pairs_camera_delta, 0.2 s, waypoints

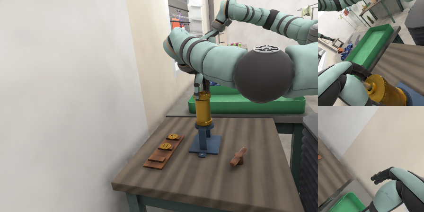R 222 -233 925, 14 94 31, -95 4 32, 81, tips 13 -10 103, 18 89 104, 3 90 105. L 147 -40 688, 14 94 30, -57 32 -75, 57, tips 12 -4 105, 18 -74 105, 4 -74 105. Camera 391, -14 -94 -31

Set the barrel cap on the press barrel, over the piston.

R: position x=+0 y=+0 z=-1 rotation rx=+0.1 ry=+0.0 rz=+0.1 | L: position x=+1 y=-1 z=+0 rotation rx=-3.3 ry=-24.3 rz=-7.8 grip=+5 thumb thumb_x=+0 thumb_y=+2 thumb_z=+0 index index_x=-1 index_y=-3 index_z=+0 middle middle_x=+0 middle_y=-3 middle_z=+0
